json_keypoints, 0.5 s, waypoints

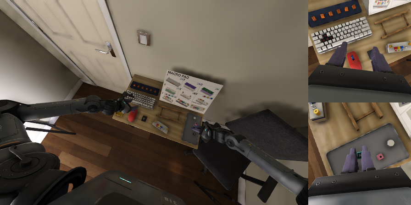R 424 -246 72, 16 59 -79, 96 -26 0, 15. L 406 249 201, 51 -29 -81, -50 -87 0, 60. Base. Camera 213 18 902, 34 12 -93, 34 -94 0
{"right": {"points": [405.1, -316.0, 167.7, 407.3, -241.0, 72.4, 441.4, -250.3, 72.4]}, "left": {"points": [344.5, 284.1, 297.6, 386.0, 214.1, 200.7, 425.9, 283.7, 200.7]}, "base": [0.0, 0.0, 0.000]}

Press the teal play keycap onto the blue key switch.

{"right": {"points": [327.9, -177.4, 178.0, 384.3, -128.4, 83.6, 395.3, -145.2, 83.6]}, "left": {"points": [343.7, 285.3, 297.7, 385.2, 215.4, 200.7, 425.1, 285.1, 200.8]}, "base": [-0.1, 0.1, 0.000]}
